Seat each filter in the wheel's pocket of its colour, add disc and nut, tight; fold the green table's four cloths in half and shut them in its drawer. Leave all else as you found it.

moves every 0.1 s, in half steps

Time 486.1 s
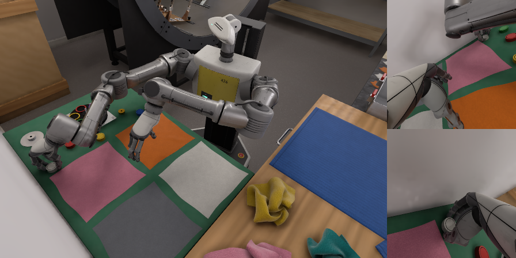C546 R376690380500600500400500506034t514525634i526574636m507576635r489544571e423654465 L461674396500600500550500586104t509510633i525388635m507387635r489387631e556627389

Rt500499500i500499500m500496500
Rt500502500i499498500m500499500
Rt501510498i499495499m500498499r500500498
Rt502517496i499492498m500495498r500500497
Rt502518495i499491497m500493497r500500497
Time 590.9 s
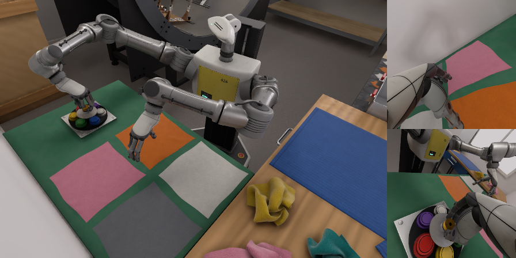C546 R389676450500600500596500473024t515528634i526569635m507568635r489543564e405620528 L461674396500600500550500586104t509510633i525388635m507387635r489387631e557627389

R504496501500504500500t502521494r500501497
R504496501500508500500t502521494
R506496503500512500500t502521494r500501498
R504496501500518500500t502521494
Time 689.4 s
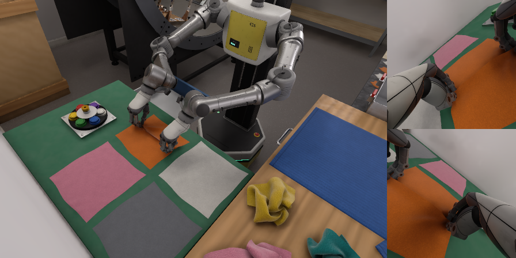C546 R450692444498600497433496425000t518547631i525563634m506560633r489545562e467653554 L485691409497600498574504567000t519451630i524437634m506440632r489455562e591626441

Rt503527486i498485494r500501498 Lt502475487r500499499
Rt503527486m500487494 Lt502475487i498518494m499513494r500499499
Rt503527486m501487494 Lt503474486i498518493
Rt503528486 Lt503474487
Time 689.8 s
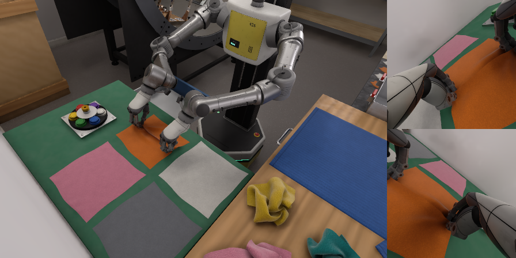C546 R450692444498600497433496425000t518547631i525562634m506560633r489546560e467653554 L485691409497600498574504567000t518452631i525437635m507440633r489454560e591626441

Rt503528486i497485494m499486493 Lt503473486i497518492m499513493
Rt503528485i497484494 Lt503473486m499514493
Rt503528485m499485492 Lt503473486i497519492
Rt503528485 Lt503473486
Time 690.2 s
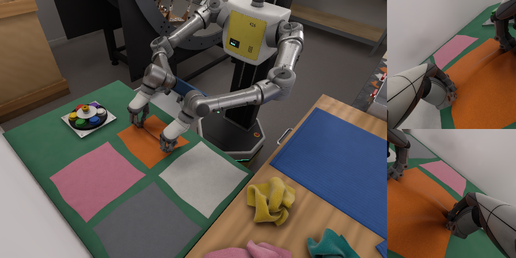C546 R450691444498600497433496425000t518547632i524563634m506559633r489546560e467653554 L485691409497600498574504567000t519451631i525437635m507440634r489453560e591626441

Rt503528485 Lt503473485
Rt503529485i498482493 Lt503473485
Rt503529485 Lt503473485
Rt503529484m496484492 Lt503473485
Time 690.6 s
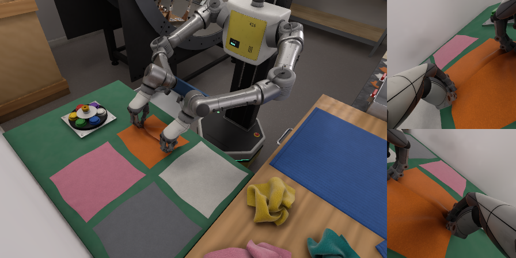C546 R450691444498600497433496425000t518547632i526561634m510560634r489546560e467653554 L485691409497600498574504567000t519451631i525436635m507440634r489453560e591626441

Rt503530484 Lt503473485
Rt503530484 Lt503473485
Rt503530484 Lt503473485
Rt503530484 Lt503473485
Rt503530484 Lt503473485
Rt503530484 Lt503473485
Rt503530484 Lt503473485
Rt503530484 Lt503473485
Rt503530484 Lt503473485
Rt503530484 Lt503473485
Rt503530484 Lt503473485
Rt503527487i497487495m496486493r500500501 Lt502476488i498517493m499512494r500500501
Rt500508496i499499499m497498498r500499504 Lt499495496i500504497m499500498r500502504
Rt496483502i500515501m499516501r500498508 Lt496519502i500488500m500484501r500501507
Rt495472502i500519501m499520501r500499507 Lt495530503i500481501m500479502r500502509
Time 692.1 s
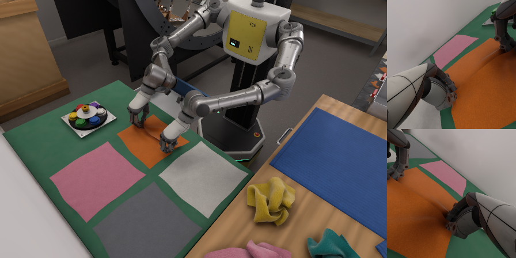C546 R450691444498600497433496425000t518547632i525562634m507560634r489545563e467653554 L485691409497600498574503567000t518452631i525436634m507438633r489455563e591626441

Rt495471502i500523501m499522501r500499506 Lt495530503i500481501m500480502r500502507
Rt496476501i500514500m499516501r500499504 Li500487500
Rt497482500i500504500m500508500 Lt498512501i500497500m500497500r500500502
Rt497484500m500502500 Lt498509501
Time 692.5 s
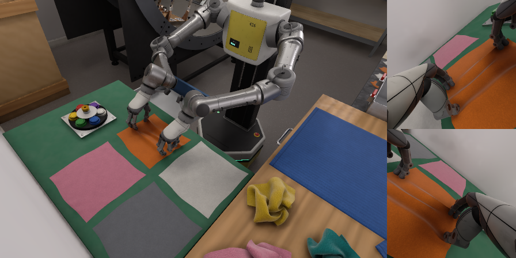C546 R450691444498600497433496426045t514523633i525584635m507584635r489544571e466653553 L485691409497600498574503567046t514478633i525416635m507417635r489457571e591626441

Ri500499500m500499500
Rt498487501 Lt499507500
R503500503t498491501i500501500m500502501 L503500503t499506500i500501500
R502496504t500502500i500499500m500500501r500500499 L503494503
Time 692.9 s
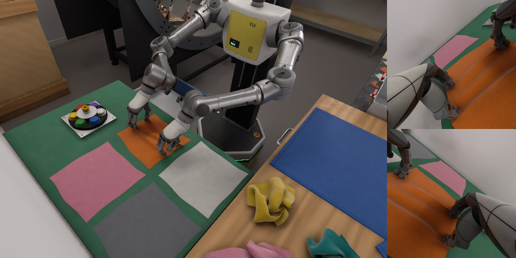C546 R450691444498600497433496426047t513518633i525581635m507582634r489543571e466653553 L485691409497600498574503567050t513483634i525417636m507417635r489456572e591626441

R502492504t500508500i500497500m500498500r500500497e498490496 L503488503t499503500
R500486503t500509500m500497500 L501482501t500493500i500502500m500503500r500500499
R501480501t500506500i500497500r500500497 L501480501t501486499i500505499m500505499r500500497
R501480501t499495501i500504501m500501501r500500503 L500482503t500498500i500499500m500499500r500501500
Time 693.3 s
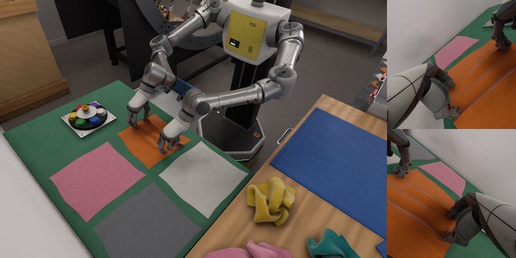C546 R450689444498600497433497425036t515526633i525578635m507580635r489543568e466651554 L486688408497600498574503567044t514480634i525420635m507420635r489456570e591624440

R501484501t499492501m500503501 L500486503t500501500m500498500r500500501
Ri500504500m500503500
Lt500501500i500499500m500499500
hold
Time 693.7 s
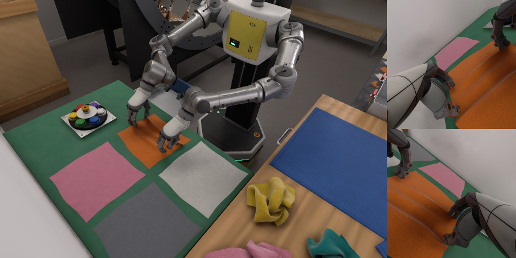C546 R450687444498600497433496425047t513519634i525582635m507583635r489543572e465651553 L485687408497600498574503567047t513481634i525417636m507418635r489456571e591624440

hold
Rt500502500i500499500m500499500 Lt500499500i500502500m500501500
R501502501t501505499 L501500501t500496500m500502500
R500504500t501511498i500496499m500496499r500500498 L501504501t501487498i500506499m500506499r500500497
R497508500t500502500i500498500m500498500r500500499 L500508500t500498500i500502500m500502500r500501500
R497508500t500501500 L500508500t500499500i500502500m500501500r500500501
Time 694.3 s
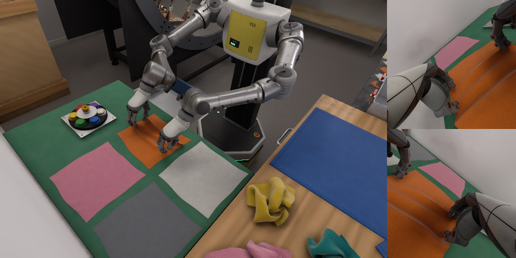C546 R449689444498600497433497425038t514525634i525579635m507580635r489544570e466651553 L485688408497600498574503567037t515474633i525421635m507421635r489457570e591624440

R499508501t500505500i500497500m500497500r500500499 L500508500t499504501
R500504500t500498500i500501500m500501500r500500501 L500506500
R500504500i501500500m500499500 L499504501
R501504501i500501501 L500504503
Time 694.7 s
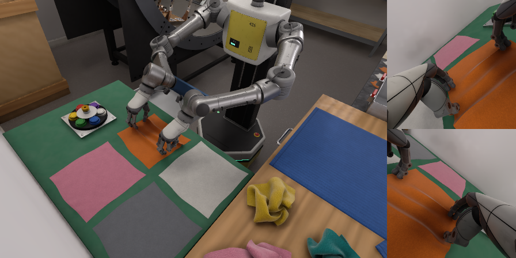C546 R449690443498600497433497425038t514525634i526579635m507580635r489543571e466652553 L485690408497600498574503567039t514476634i525422635m507421635r489456572e590625441

R500504503 L502504504
R500504503i500499500 L503504503
R501504501 L501504501
hold
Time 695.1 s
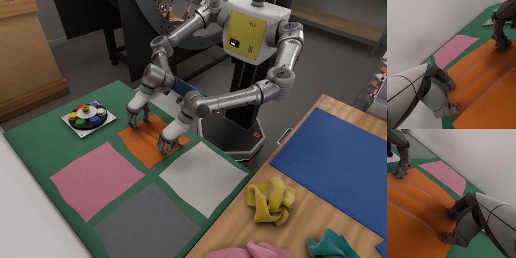C546 R449691443498600497433496425039t514523634i526578635m507579635r489543571e467652553 L485691408497600498574504567039t514477634i525422635m507421635r489456572e590626441

hold
Rt500499501 Lt500501500
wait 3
R501504501t500501500i500498500m500499500 L499500501t500499500i500501500m500501500
R500504500t500504499 Lt500497500
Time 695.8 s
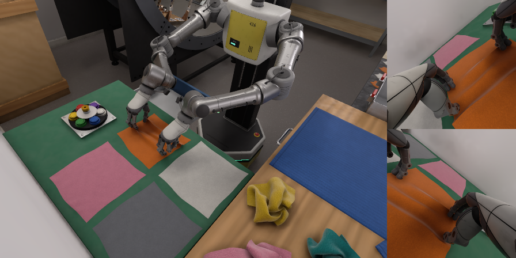C546 R449691443498600497433497425038t514523634i526578635m507578635r489543571e467652553 L485691408497600498574503567039t514477634i525422635m507421635r489456572e590626441

R499504499t501515497i499493499m500494499r500500498 L497500500t501486498i500507499m500506499r500500498
R497504497t502526493i499489497m500489497r500500497 L497502497t502477495i499510498m500510498r500500497
R496502496t504537487i498483495m500484494r500500497 L496500496t503469490i499515496m499514495r500500497
R497500497t503528489i498486496m500486495r500500497 L497498497t502477492i499513497m499512496r500500497
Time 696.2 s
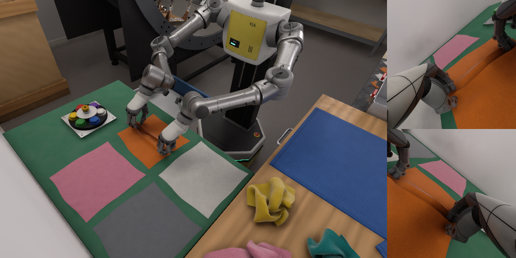C546 R448692442498600498433497425002t519548628i525565632m507567632r489544569e467652552 L484692407497600498574503567007t518456629i524433633m507432632r489456569e589627442

R499498499t500513495i499491498m500492498r500500497 L497496500t500488496m500508498r500500497
R500496500t499509497r500500497 L499496501t499496499i499506499m500504500r500500497
R499498499t499508498i499491498m499494499r500500497 L499496499t498497500i499507499m500502501r500500497
R499498499t499506498i499491498r500501497 L499498499t498499501r500499497
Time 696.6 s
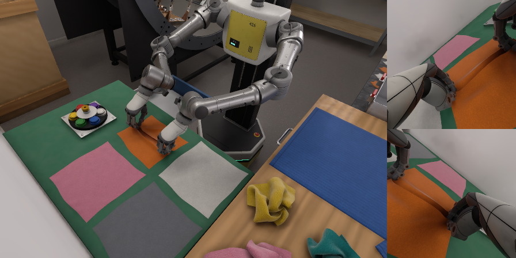C546 R448692442498600497433497425000t519550628i524565634m507564632r489544565e467652552 L483691406497600498574503567000t519449628i525437633m506439631r489456565e588627442

R497498497t499505499m500495499r500501497 L497498500t498500501m500501501r500499497
Rt500508497i499490497m500493498 L497498500t499496499i499507498m500503500r500499497
R496500499t501519491i498485494m500488495r500501498 L499498499t501485493i499512496m500509497r500499498
R496500499t502521490i498483494m499487494 L499500499t502479489i498514495m500511495
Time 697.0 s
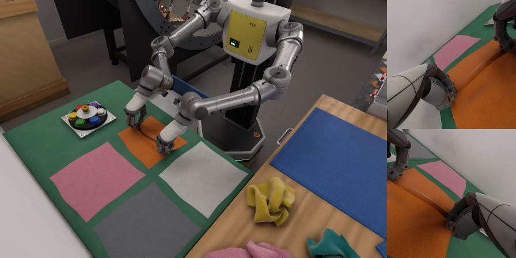C546 R447691441498600497433497425000t519549629i524565634m507562633r489545562e468651551 L483691406497600498574503567000t519449629i525441633m506442632r489455562e587627442

R497498497t502521490r500501499 L496498499t501480489m499510495r500499499
R497500497t502522489i498482493r500501499 L496498499t501481490i497516494
R497500497t502523489i498481493m500487494 L497498500t501482490m500504499
Rt502523488m500486493 Lt501482491i497518493
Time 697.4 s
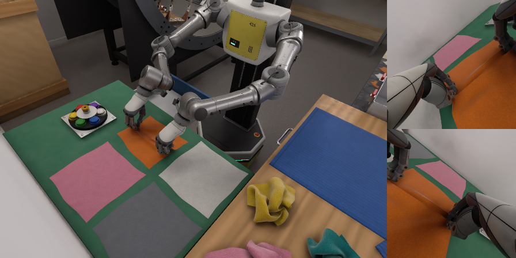C546 R446691440498600497433497425000t519550630i524565635m506562633r489546560e468651550 L482691405497600498574503567000t520444628i526439635m505451628r489454561e586627443

Rt502523488 L501498501t497514507i499500501m501488508r500503511
Rt502524488i497480492m500486493 Lt498511506i499503500m501491507
Rt502524488 Lt498508505i498505500m501496506
Rt502524487 L501500501499500499500t499502502
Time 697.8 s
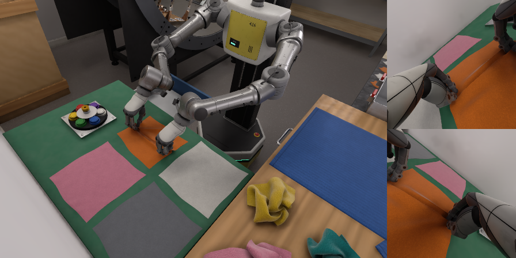C546 R446691440498600497433496425000t519550630i525565636m507561634r489546560e468651550 L482691405497600498574504567000t518452633i526441636m507443635r489457571e586627443

Rt502524487i497479492m498485492 Lt500499501i499506500m500505500
Rt502525487 Lt500497501i500507499m500505500
R500498503t502525487m499485492 L501498501t500497500m500503499
Rt503525486 Lt502484493i497512495m499509495r500499498
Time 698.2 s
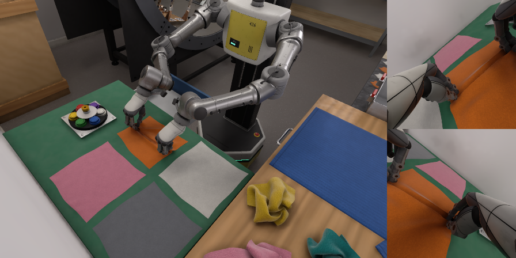C546 R446691440498600497433496425000t519549631i524565636m504558633r489546560e468651550 L481691405497600498574504567000t518452635i527443637m507446636r489457572e586627443

Rt503526486i498479491 Lt504469485i494518492m497516490r500500497
R501500501t503526486m501489494 Lt505461479i492521490m497520488r500500497
Rt503526486 Lt505462480i494522490r500500497
Rt502525487m501488494 Lt505463479i496524489r500500497
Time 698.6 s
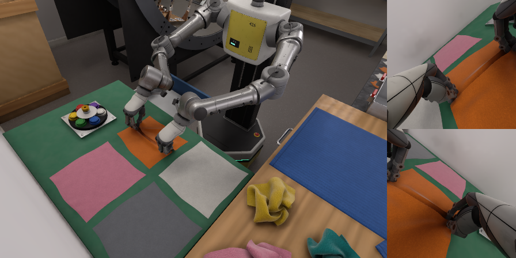C546 R446691440498600497433496425000t519551630i528563636m505558633r489546560e468651550 L482691405498600498574503567000t519446633i527441637m505461628r489457568e586627443

Rt502525487 Lt504468481i492525489m499504497r500500497
Rt502525487i494480492 Lt504469482m500501500r500500497
Rt502524487i494479492m499486493 Lt504469482r500499497
Rt502525486 Lt504469482r500499497
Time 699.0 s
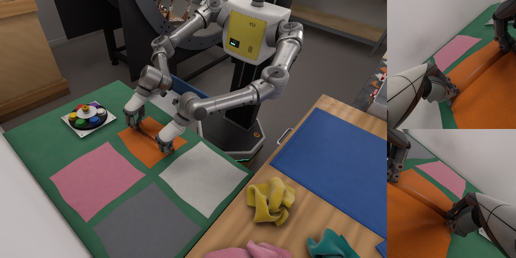C546 R446691440498600497433496425000t519552631i528564636m507558634r489546560e468650550 L481691405498600498574503567000t519445633i528442637m505463627r489456564e586627443

Rt502525486 Lt504469482i491524489r500499497
Rt503525486i493480491m498485492 Lt504469482r500499498
Rt503525486 Lt504469482
Rt503525486 Lt504469482r500498499
Rt503525486 Lt504469482
Rt503525486 Lt504469482
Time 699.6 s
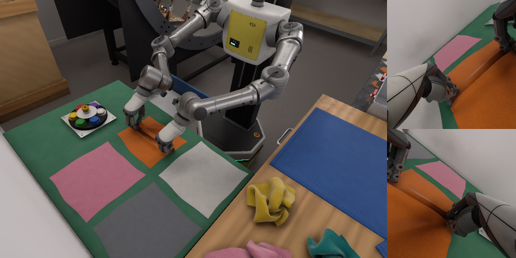C546 R446691440498600497433496425000t519552631i528562636m507558634r489546560e468650550 L481691405498600498574503567000t519445633i529442637m505463627r489453560e586627443

Rt503525486 Lt504469482
Rt503525486 Lt504470482m499502498
Rt503525486 Lt504470482
Rt503525486 Lt504470482
Rt503525486 Lt504470482m500501499
Rt503525486 Lt504470482
Rt503525486 Lt504470482
Rt503525486 Lt503470482
Rt503525486 Lt503470482
Rt503525486 Lt503470482
Rt503525486 Lt503470482
Rt503525486 Lt503470482
Rt503525486 Lt503470482
Rt503525486 Lt503470482
Rt503525486 Lt503470482
Rt503525486 Lt503470482
Rt503525486 Lt503470482
Rt503525486 Lt503470482
Rt503525486 Lt503470482
Rt503525486 Lt503470482
Rt503525486 Lt503470482
Rt503525486 Lt503470482
Rt503525486 Lt503470482
Rt503525486 Lt503470482
Rt503525486 Lt503470482
Rt503525486 Lt503470482
Rt503525486 Lt503470482
Rt503525486 Lt503470482
Rt503525486 L502494504t503474485i491521491m500499501r500501501
Rt503525486 L502488504t500491494i494511495m501489505r500502504
Rt503525486 L501480501t497512501i496498499m502480507r500501506
Rt503525486 L501474501t497518502i495496498m502476507r500503508
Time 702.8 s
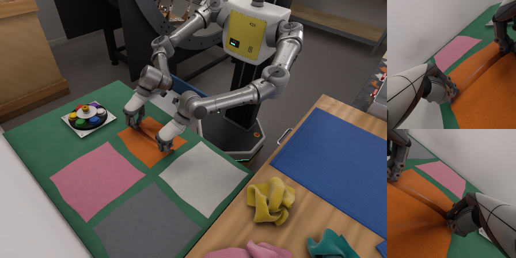C546 R446691440498600497433496425000t519552631i528562636m507558634r489546560e468650550 L481689405498600498574503567000t519446632i528441637m506454630r489455564e586626443

Rt503525486 L501474501t497517502i498494499r500502507
Rt503525486 L501476501m501488504
Rt503525486 L502482504t499504501i500498500m500497501
Rt503525486 L502488510501498499500t499504501i500497500m500496501
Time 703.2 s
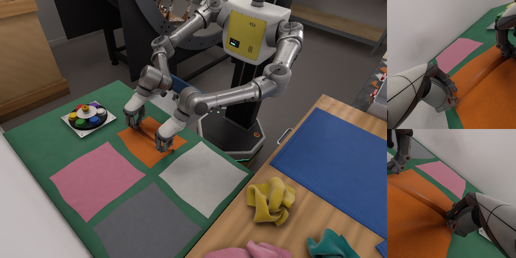C546 R446691440498600497433496425000t519552631i528562636m507558634r489546560e468650550 L482685405497600498574504567010t516463634i526436635m507436635r489457571e586623442

Rt503525486 L502494513503498497500t499506500i500494500m500494500
Rt503525486 L503494514504498496500t499509500i500491500m500491500
Rt503525486 L503496511t498510500i500490500m500490500
Rt503525486 Lt498511500i500489500m500489500
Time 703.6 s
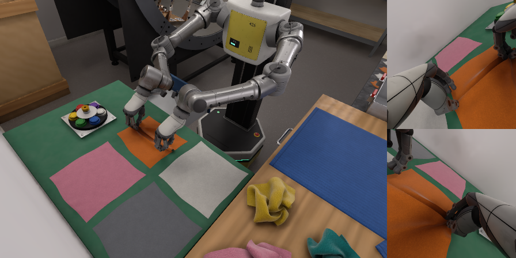C546 R446691440498600497433496425000t519552631i528562636m507558634r489546560e468650550 L482684407500600500573500568028t515471634i526427635m507427635r489457571e586622443

Rt503525486 Lt498511500i500489500m500489500
Rt503525486 Lt498511500i500489500m500489500
Rt503525486 Lt498510500i500491500m500490500
Rt503525486
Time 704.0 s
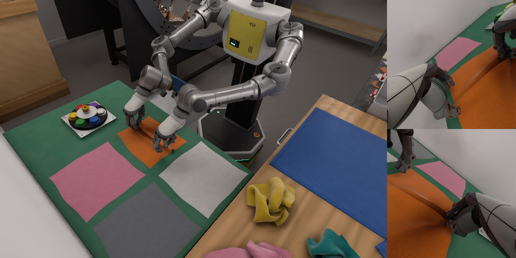C546 R446691440498600497433496425000t519552631i528562636m507558634r489546560e468650550 L482684407500600500573500568056t513485634i526413635m507413635r489457571e586622443

Rt503525486
Rt503525486
Rt503525486 L500500503t501495500i500504500m500504500
Rt503525486 L500502503i500502500m500502500
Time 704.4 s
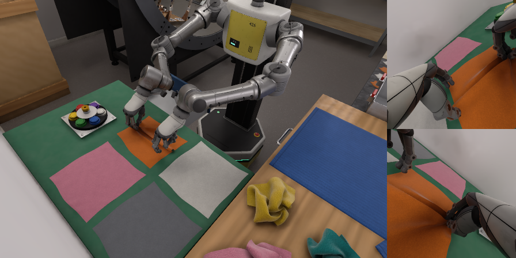C546 R446691440498600497433496425000t519552631i528562636m507558634r489546560e468650550 L482684407500600500573500568057t513486634i526413635m507412635r489457571e586622443

Rt503525486 L500508500t501485498i500507500m499506499r500499498
Rt503525486 L499514499t500499500i500502500m500502500r500500501
Rt503525486 L499518499t500495500i500504500m500504500r500500501
Rt503525486 L499518499t499506500i500499500m500500501
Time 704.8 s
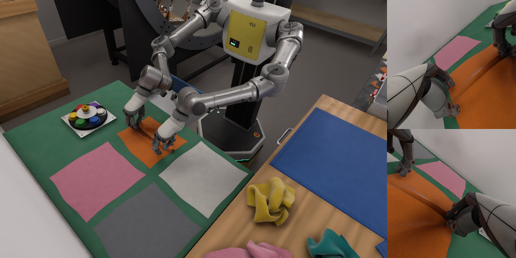C546 R446691440498600497433496425000t519552631i528562636m507558634r489546560e468650550 L481687406500600500573500568046t514479634i526417635m507416635r489457571e585624443

Rt503525486 L499516499
Rt503525486 L500512500m500499500
Rt503525486 L500508500t500501500
Rt503525486 L501506501
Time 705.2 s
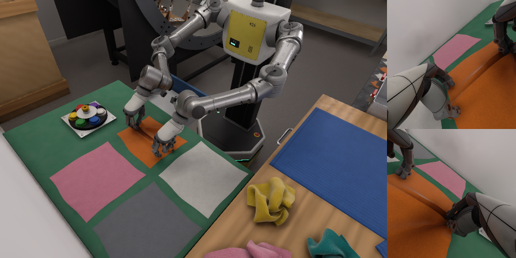C546 R446691440498600497433496425000t519552631i528562636m507558634r489546560e468650550 L481690406500600500573500568052t513483634i526416635m507415635r489457571e584626444

Rt503525486 L500506503
Rt503525486 L502506504
Rt503525486 L503504503
Rt503525486 L503502503
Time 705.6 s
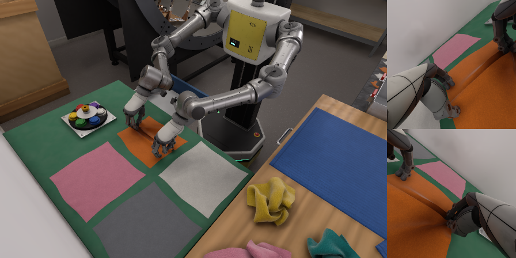C546 R446691440498600497433496425000t519552631i528562636m507558634r489546560e468650550 L481691406499600500573501568051t513483634i526415635m507415635r489457571e584626444

Rt503525486
Rt503525486
Rt503525486
Rt503525486
Rt503525486
Rt503525486
Rt503525486 L503502503t500493500i500504500m500503500r500500499
Rt503525486 L504502504t501483497i499508499m500508498r500500497
Rt503525486 L506502506t502472494i499514498m500514497
Rt503525486 L506502506t503468490i498518496m499517495r500500497
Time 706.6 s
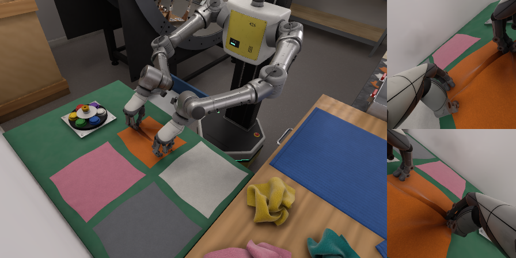C546 R446691440498600497433496425000t519552631i528562636m507558634r489546560e468650550 L481691406499600500573501568029t516467631i525421635m507423633r489457569e584626444

Rt503525486 L506500506t501481494i499515497m500511497r500500497
Rt503525486 Lt499494499i500508499m500507500r500500497
Rt503525486 L504498504t497506504i501501501m500501502r500500497
Rt503525486 L503498506t497507504m500499502r500500499
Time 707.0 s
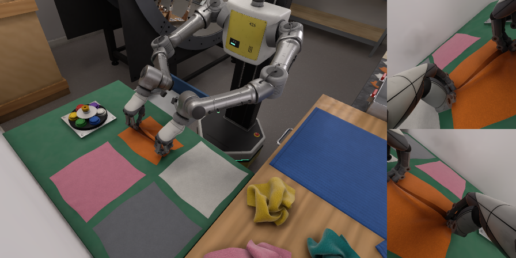C546 R446691440498600497433496425000t519552631i528562636m507558634r489546560e468650550 L482692407500600500573501568001t519451627i524434633m507434631r489457566e585626443

Rt503525486 L504500507t497512504i500496501m500496502r500500502
Rt503525486 Lt497514504i501494502m500494503r500500505
Rt503525486 L504498504t497513503i501494502r500500506
Rt503525486 L504498504t499507502i501496502m500498502
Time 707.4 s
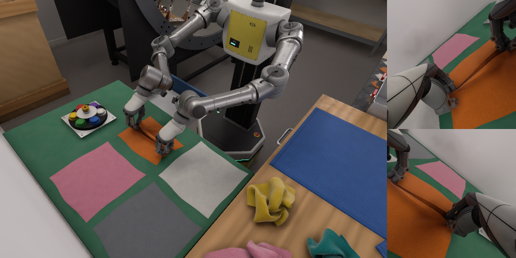C546 R446691440498600497433496426000t519552631i528562636m507558634r489546560e468650550 L482691408500600500573501568020t516466633i525431634m506430634r489457570e585626443

Rt503525486 L504500504
Rt503525486 Lt499503501m501500501
Rt503525486 L503502503
Rt503525486 Li500499501
Rt503525486
Rt503525486
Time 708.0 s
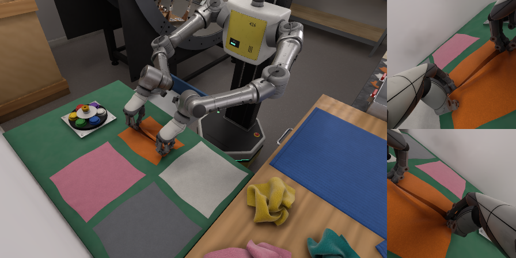C546 R446691440498600497433496426000t519552631i528562636m507558634r489546560e468650550 L483691408500600499573501568024t515470634i526429636m507429636r489457571e586626443

Rt503525486 Lt499503500i500496500m500498500
Rt503525486 Li501495500m500497500
Rt503525486
Rt503525486 Li501495500
Rt503525486 Lt499506500i500493500m500495500
Rt503525486 Lm499494500
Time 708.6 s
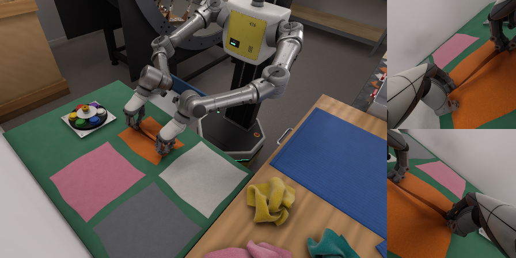C546 R446691440498600497433496426000t519552631i528562636m507558634r489546560e468650550 L483691408500600500573500568029t515471634i526425635m507427635r489457571e586626443

Rt503525486 Lt499507501i500495501
Rt503525486
Rt503525486 Lt499507501i500494501m500495501
Rt503525486 Lt499507500m500498500
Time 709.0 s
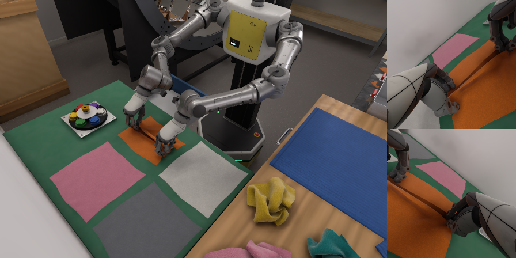C546 R446691440498600497433496426000t519552631i528562636m507558634r489546560e468650550 L483691408500600500573500568037t514475634i526423636m506421635r489457571e586626443

Rt503525486 Lt499509500i500492500m501498500
Rt503525486 Lt499509500i500492500m501498500
Rt503525486
Rt503525486 Lm500498500
Rt503525486 Lt499505500i500494500m500495501
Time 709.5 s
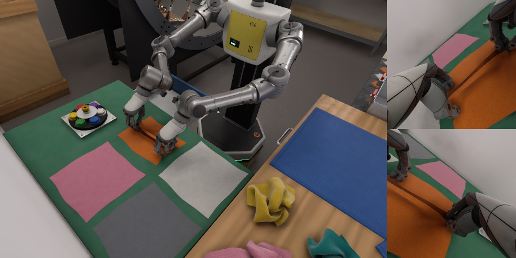C546 R446691440498600497433496426000t519552631i528562636m507558634r489546560e468650550 L483691408500600500573500568049t513483634i525416635m507419635r489457571e586626443

Rt503525486 Lm500495501
Rt503525486 Lt499507500i501493500m500492501
Rt503525486
Rt503525486 Lt499507499i500494500m500489500
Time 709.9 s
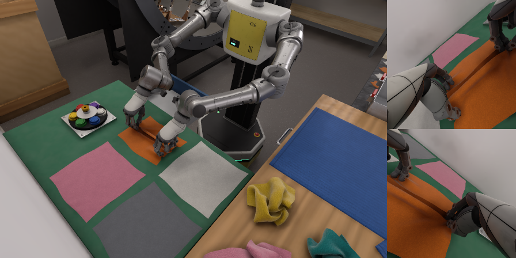C546 R446691440498600497433496426000t519552631i528562636m507558634r489546560e468650550 L483691408500600500573500568058t512488634i526410635m507416635r489457571e586626443

Rt503525486 Li500496500m500490500
Rt503525486 Lt499506499i500495499m500488500
Rt503525486 Lt500500501i500495500m500491501
Rt503525486 Lt500499501i500494500m499490501
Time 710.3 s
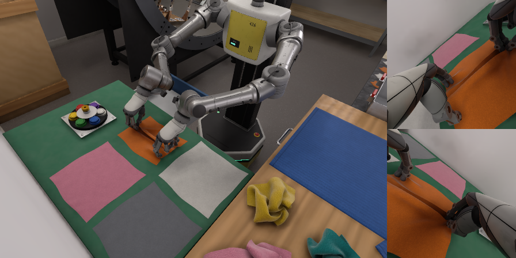C546 R446691440498600497433496426000t519552631i528562636m507558634r489546560e468650550 L483691408500600500573501568071t511493633i526405635m507407634r489457571e586626443

Rt503525486 Li500500501
Rt503525486 Lt500501500i500501500m500489500
Rt503525486 Lt500502500m500491500
Rt503525486 Lt499505500i500498500m500490500
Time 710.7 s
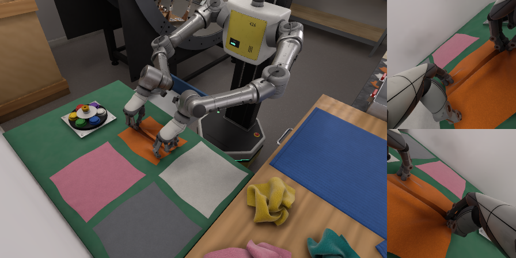C546 R446691440498600497433496426000t519552631i528562636m507558634r489546560e468650550 L483691408500600500573501568075t511493634i526404635m506400635r489457571e586626443

Rt503525486
Rt503525486 Lt499506499i500496500m500493500
Rt503525486 Lt499506499i500497500m500494500
Rt503525486 Lt499508499i500495500m500492500
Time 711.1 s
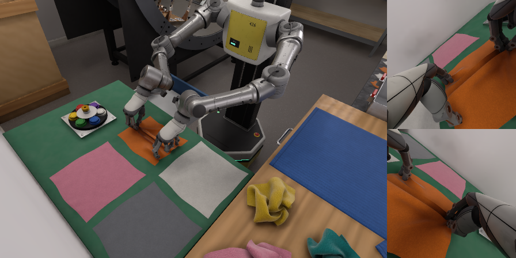C546 R446691440498600497433496426000t519552631i528562636m507558634r489546560e468650550 L483691408500600499573501568085t511499633i526401635m506396635r489457571e586626443

Rt503525486 Lt499503500
Rt503525486 Lt500500501
Rt503525486 Lm501496501
Rt503525486 Lt500501500i500497500m501495500
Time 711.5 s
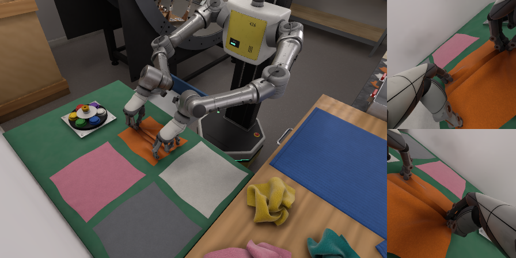C546 R446691440498600497433496426000t519552631i528562636m507558634r489546560e468650550 L483691408499600499573501568091t510502634i526397636m507393635r489457571e586626443

Rt503525486
Rt503525486 Lt499504500i500496500m500493500
Rt503525486
Rt503525486
Rt503525486
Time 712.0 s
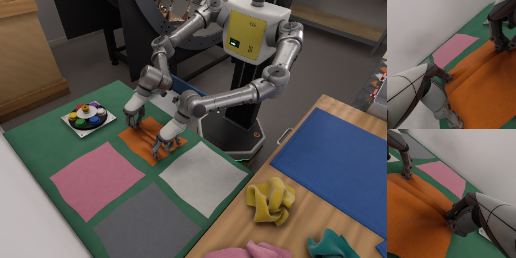C546 R446691440498600497433496426000t519552631i528562636m507558634r489546560e468650550 L483691408499600499573501568099t509506634i526392635m507390635r489457571e586626443

Rt503525486 Lt500503500i500497500m500493500
Rt503525486 Lt500503499
Rt503525486 Lt500503499m500494499
Rt503525486 Lt500501500
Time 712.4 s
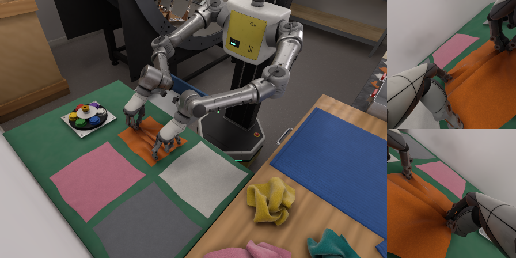C546 R446691440498600497433496426000t519552631i528562636m507558634r489546560e468650550 L483691408499600499573501568104t509509633i526389635m507386635r489457571e586626443

Rt503525486 Lm500497499
Rt503525486 Lm500498500
Rt503525486 Lt500499500m500499500
Rt503525486
Rt503525486 Lm500500501
